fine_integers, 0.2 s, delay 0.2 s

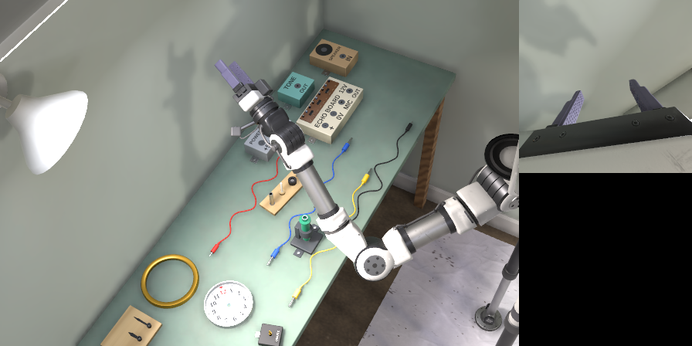R 916 16 535, 80 -44 42, -1 68 73, 83. Base. Camera 334 1012 1669, 28 -52 -81, -93 -36 -10
91644,1563,53466,7571,8651,3821,8300,0,0,0

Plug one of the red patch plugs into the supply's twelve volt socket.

97216,7935,54023,2227,5758,6092,7700,0,1,0
